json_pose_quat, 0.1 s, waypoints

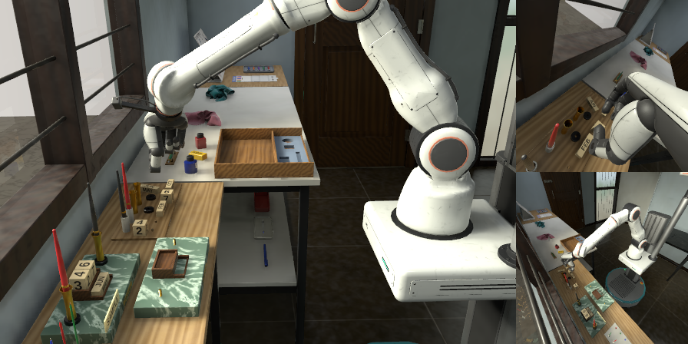R 709 -235 129, 15 -2 -99, 20 -98 5, 15, tips 24 41 155, 25 93 156, 9 62 106, -14 57 94, -30 55 84. Base. Camera 458 903 592, -2 -92 -39, -100 2 -1
{"arm": {"position": [0.709, -0.235, 0.129], "rotation": [0.016, 0.992, 0.101, 0.073], "gripper": 0.015, "thumb": [0.024, 0.041, 0.155], "index": [0.025, 0.093, 0.156], "middle": [0.009, 0.062, 0.106], "ring": [-0.014, 0.057, 0.094], "little": [-0.030, 0.055, 0.084]}, "base": [0.000, 0.000, 0.000]}

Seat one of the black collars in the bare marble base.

{"arm": {"position": [0.717, -0.226, 0.108], "rotation": [0.014, 0.998, 0.059, 0.024], "index": [0.024, 0.093, 0.156], "middle": [0.009, 0.062, 0.105], "little": [-0.029, 0.055, 0.084]}}
